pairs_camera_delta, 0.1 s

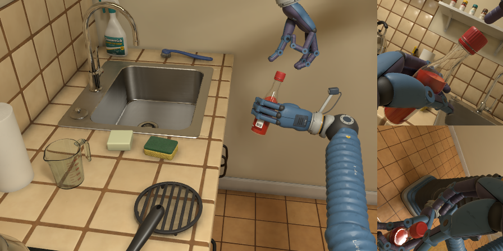R 268 -180 1014, -28 92 29, 96 25 14, 63, tips 15 2 143, 24 80 142, 6 81 142, -9 31 71. L 218 -71 1094, -63 -35 69, 75 -5 66, 8, tips 7 -32 146, 22 -59 138, 6 -52 140, -10 -64 137. Camera 747, 0 -82 -58

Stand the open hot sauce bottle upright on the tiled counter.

R: position x=-2 y=+4 z=+2 grip=-9 thumb thumb_x=+0 thumb_y=+4 thumb_z=+0 index index_x=+0 index_y=-4 index_z=+0 middle middle_x=+0 middle_y=-4 middle_z=+0 ring ring_x=+0 ring_y=+0 ring_z=+0 | L: position x=+0 y=+0 z=+0 rotation rx=-0.2 ry=+0.0 rz=+0.0 grip=-8 thumb thumb_x=+3 thumb_y=-27 thumb_z=-5 index index_x=-2 index_y=+15 index_z=-4 middle middle_x=-1 middle_y=+9 middle_z=-4 ring ring_x=+0 ring_y=+6 ring_z=-1
